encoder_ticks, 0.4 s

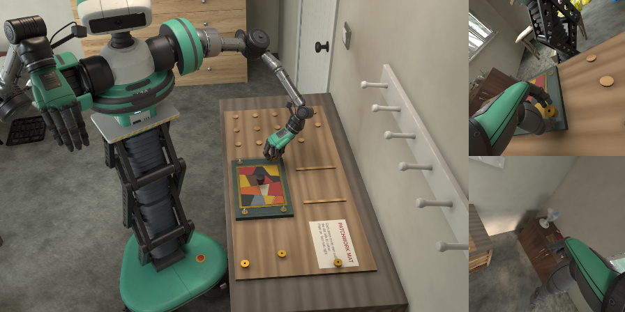R joints 120 43 -66 65 -103 106 -161, 509 -305 690, 0 0 -100, 100 0 0, 96, tips 15 -12 123, 21 106 124, 4 106 125, -13 107 122, -28 104 102. L joints -3 77 -27 83 119 -75 -121, 268 435 62, -2 -4 -100, 22 98 -4, 28, tips 15 -26 125, 24 -68 126, 6 -69 126, -10 -40 65, -22 -41 58. Torso joints 441. Base. Camera 1401 -437 1319, -64 39 -66, 54 84 -4
3418,2533,1300,2788,873,3251,222,96,15,-12,123,21,106,124,4,106,125,-13,107,122,-28,104,102,2011,2929,1736,2987,3406,1199,676,28,15,-26,125,24,-68,126,6,-69,126,-10,-40,65,-22,-41,58,441,0,0,2048

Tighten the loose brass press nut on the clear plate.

3418,2532,1299,2786,873,3250,221,96,15,-12,123,21,106,124,4,106,125,-13,107,122,-28,104,102,2041,2909,1728,2976,3368,1158,655,7,15,-29,124,23,-62,125,6,-63,126,-10,-40,66,-21,-39,60,441,0,0,2048
